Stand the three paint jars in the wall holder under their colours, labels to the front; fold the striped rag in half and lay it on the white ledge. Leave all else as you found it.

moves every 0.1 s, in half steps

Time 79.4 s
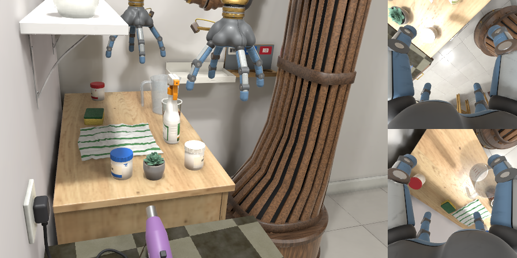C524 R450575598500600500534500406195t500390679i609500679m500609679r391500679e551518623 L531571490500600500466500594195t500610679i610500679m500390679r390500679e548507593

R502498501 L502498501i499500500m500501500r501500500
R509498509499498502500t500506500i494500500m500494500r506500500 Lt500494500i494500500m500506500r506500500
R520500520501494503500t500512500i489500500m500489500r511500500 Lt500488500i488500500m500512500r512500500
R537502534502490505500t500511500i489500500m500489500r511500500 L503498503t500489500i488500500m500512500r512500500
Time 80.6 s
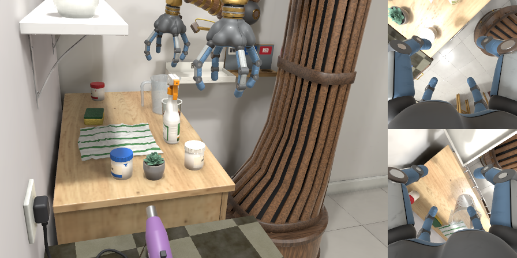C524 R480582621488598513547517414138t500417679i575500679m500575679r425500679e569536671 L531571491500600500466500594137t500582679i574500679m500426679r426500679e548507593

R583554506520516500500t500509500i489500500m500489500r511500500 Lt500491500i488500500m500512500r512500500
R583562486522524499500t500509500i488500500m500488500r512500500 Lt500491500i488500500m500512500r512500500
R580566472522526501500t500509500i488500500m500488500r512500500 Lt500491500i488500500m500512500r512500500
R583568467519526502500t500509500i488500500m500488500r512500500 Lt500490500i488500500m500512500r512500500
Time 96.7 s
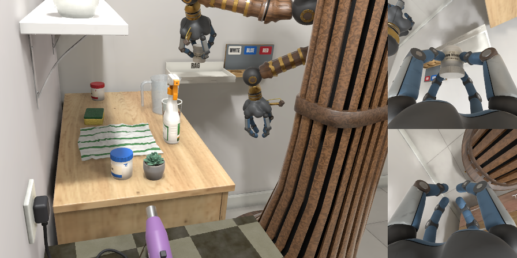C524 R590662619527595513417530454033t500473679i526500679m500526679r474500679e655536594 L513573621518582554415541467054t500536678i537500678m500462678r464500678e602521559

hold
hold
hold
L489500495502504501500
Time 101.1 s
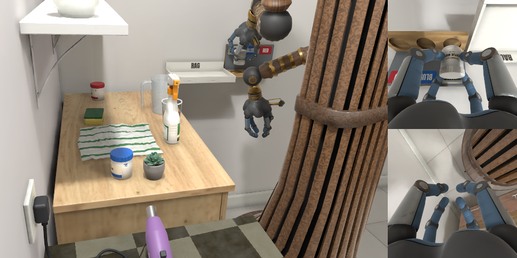C524 R590662619527595513417530454033t500473679i526500679m500526679r474500679e655536594 L565587683484585550450537422054t500537678i538501678m500462678r464500678e571534542

L487540538
L490542526502500501500
L497538512t500486494m497520492
L499528502
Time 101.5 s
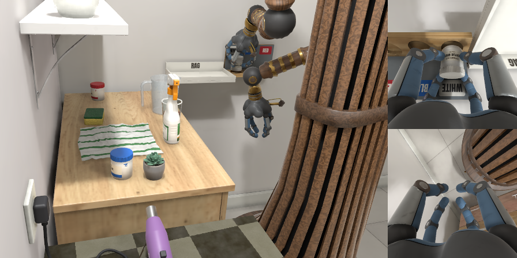C524 R590662619527595513417530454033t500473679i526500679m500526679r474500679e655536594 L563596688484585551450538422054t500537678i538501678m500462678r464500678e575532548

L499520497
L500516496
L499514497
L501508498
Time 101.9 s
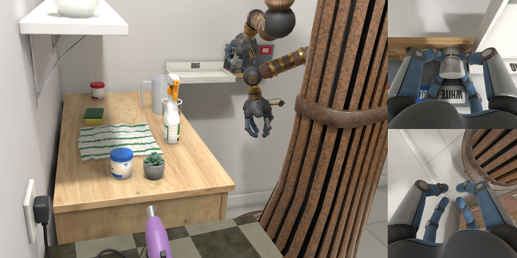C524 R590662619527595513417530454033t500473679i526500679m500526679r474500679e655536594 L563600688484584551450538422054t500536678i538500678m500462678r464500678e575532548

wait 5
L499500497
hold
hold
L499500497t500493497i489501495m499511496r510499496
Lt500501500i499500500m500501500r501500500
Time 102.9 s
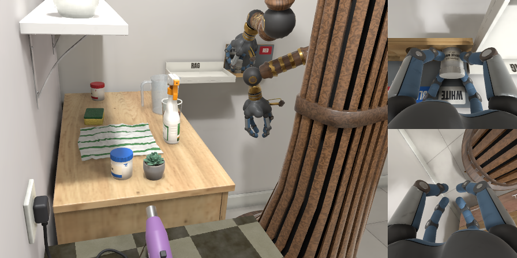C524 R590662619527595513417530454033t500473679i526500679m500526679r474500679e655536594 L563600688484584551450538422055t500536678i538500678m500462678r463500679e575532548

Li501500500m500499500r499500500
Lt500502500i501500500m500499500r499500500
Lt500502500i502500500m500499500r499500500
Lt500503500i502500500m500498500r498500500
Lt500507500i508500500m500493499r491500499
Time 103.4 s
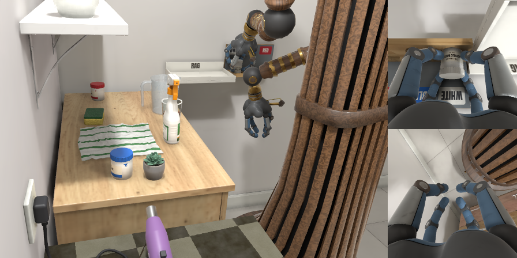C524 R590662619527595513417530454033t500473679i526500679m500526679r474500679e655536594 L563600688484584551450538422062t500540678i541500678m500458679r460500679e575532548

Lt500507500m500493500r492500500
Li505500500m500496500
Lm500498501
L502490496m500498501
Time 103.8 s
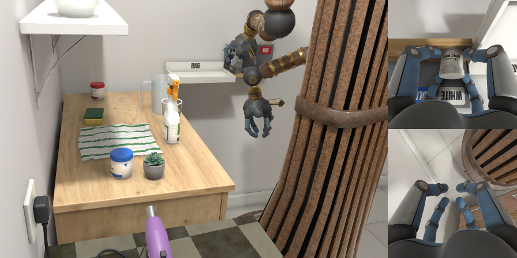C524 R590662619527595513417530454033t500473679i526500679m500526679r474500679e655536594 L563600688484584551450538422073t500547678i547500678m500454679r453501679e575532548

L501476494
L504464486
L505454478i500500501
L503452469502496501500
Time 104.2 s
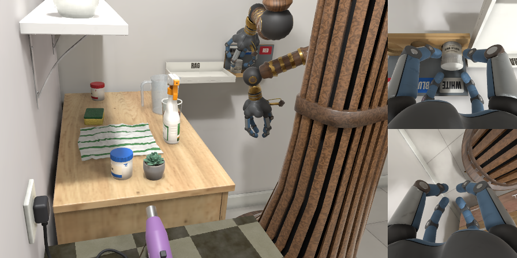C524 R590662619527595513417530454033t500473679i526500679m500526679r474500679e655536594 L563592685484584551451538422074t500547678i547500679m500453679r453501679e573533545

L496454463504488500500
L488462458506478501500m500501500
L480466452508472501500
L475468447511468500500
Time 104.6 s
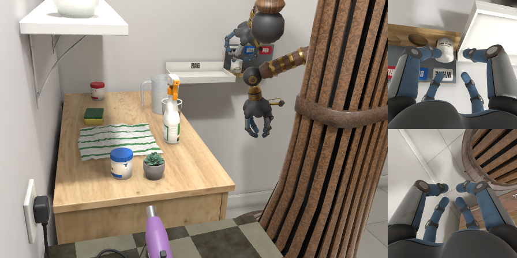C524 R590662619527595513417530454033t500473679i526500679m500526679r474500679e655536594 L560583675474581553464543417073t500547678i547500679m500453679r453500679e564535537

L470470443512464499500
L465474441512464499500
L461476439512464499500e454500465
L460478438512462499500
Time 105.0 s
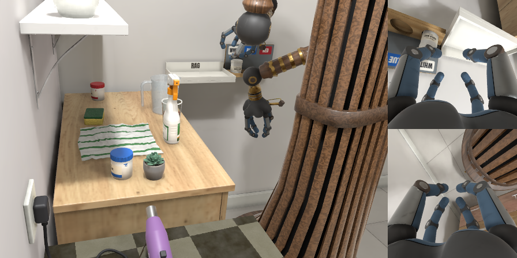C524 R590662619527595513417530454033t500473679i526500679m500526679r474500679e655536594 L552577663462577551488551415073t500547678i547500679m500454679r453500679e552536528

L458480436512462499500
L457480433512464499500
L452480431513462499500
L449482427514462498500
